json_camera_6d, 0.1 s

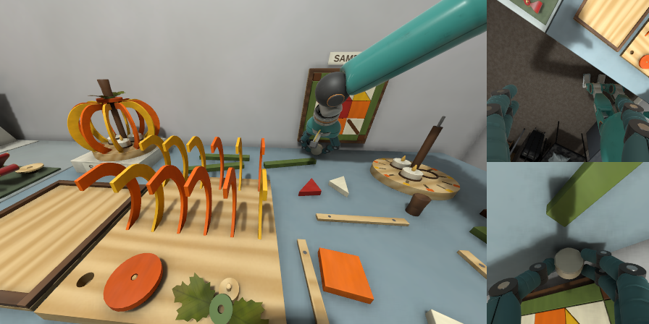R 255 -48 559, 24 48 84, -85 -32 42, 31, tips 0 -24 145, 12 25 147, -12 24 146. L -417 -36 -106, 0 88 48, 90 -21 38, 126, tips 0 75 145, 12 -74 147, -12 -74 147. Base. Head -25 29. Camera 234, 0 -88 -48
{"right": {"position": [0.255, -0.048, 0.559], "rotation": [-0.476, 0.816, -0.327, -0.846, -0.323, 0.424], "gripper": 0.031, "thumb": [0.000, -0.024, 0.145], "index": [0.012, 0.025, 0.147], "middle": [-0.012, 0.024, 0.146]}, "left": {"position": [-0.417, -0.036, -0.106], "rotation": [-0.429, -0.436, 0.791, 0.903, -0.207, 0.376], "gripper": 0.126, "thumb": [0.000, 0.075, 0.145], "index": [0.012, -0.074, 0.147], "middle": [-0.012, -0.074, 0.147]}, "base": [0.000, 0.000, 0.000], "head": [-0.441, 0.499]}

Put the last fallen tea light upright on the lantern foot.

{"right": {"position": [0.254, -0.045, 0.548], "rotation": [-0.475, 0.817, -0.327, -0.846, -0.323, 0.424], "gripper": 0.016, "thumb": [0.000, -0.014, 0.142], "index": [0.012, 0.017, 0.145], "middle": [-0.012, 0.018, 0.144]}, "left": {"position": [-0.417, -0.036, -0.106], "rotation": [-0.429, -0.436, 0.791, 0.903, -0.207, 0.376], "gripper": 0.126, "thumb": [0.000, 0.075, 0.145], "index": [0.012, -0.074, 0.147], "middle": [-0.012, -0.074, 0.147]}, "base": [0.000, 0.000, 0.000], "head": [-0.441, 0.499]}
